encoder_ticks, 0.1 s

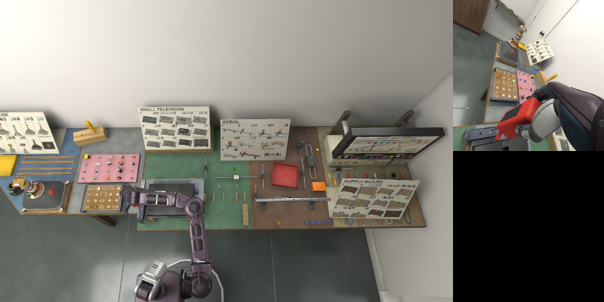R joints 101 1 -88 85 80 -63 37, 472 205 1074, 0 -1 -100, 60 80 -1, 36, tips 12 15 104, 17 63 105, 3 63 105, -11 64 102, -24 59 92. Torso joints 663. Base. Camera 52 -251 2472, 43 -2 -90, -3 -100 1
3201,2054,1045,3019,2956,1336,2471,36,12,15,104,17,63,105,3,63,105,-11,64,102,-24,59,92,663,0,0,2048

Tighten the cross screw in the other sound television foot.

3205,2092,1050,3060,2957,1327,2482,21,14,50,91,17,43,100,3,52,102,-10,59,101,-24,59,92,663,0,0,2048
